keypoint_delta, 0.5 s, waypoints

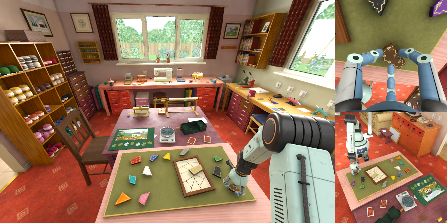R 387 748 405, 1 100 1, 97 0 -24, 39, tips 0 -29 147, 24 13 147, -23 13 147. Base. Head -6 30. Camera 794, 0 50 87, 100 0 0

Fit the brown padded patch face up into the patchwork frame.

R439476492521501496490496551t500503499i494498498m505498498
